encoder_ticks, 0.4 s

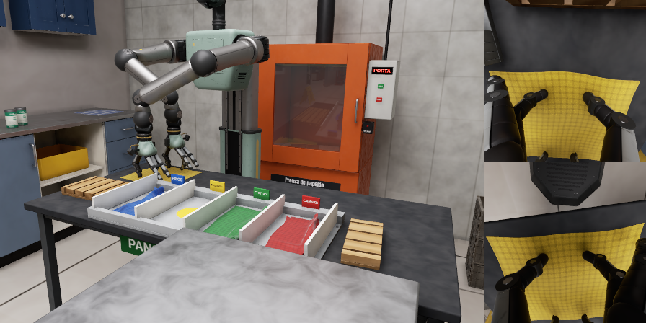R joints 84 4 -123 104 -58 -13 90, 363 4 15, 0 1 -100, -14 99 1, 54, tips 0 -37 145, 23 102 129, 0 35 146, -23 103 129. L joints 82 5 -117 71 -61 1 -104, 544 29 16, 0 1 -100, 14 -99 -1, 55, tips 0 37 145, 23 -96 135, 0 -35 146, -23 -99 132. Torso joints 818. Base. Camera 1484 1253 460, -77 -59 -25, -61 79 1
3009,2091,649,3235,1386,1894,3072,54,0,-37,145,23,102,129,0,35,146,-23,103,129,2984,2109,713,2856,1350,2060,866,55,0,37,145,23,-96,135,0,-35,146,-23,-99,132,818,0,0,2048

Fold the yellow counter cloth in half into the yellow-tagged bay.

2999,2097,644,3227,1400,1891,3057,55,0,-37,145,23,102,129,0,36,146,-23,102,129,2976,2095,706,2837,1348,2059,865,55,0,37,145,23,-100,131,0,-36,146,-23,-103,129,818,0,0,2048
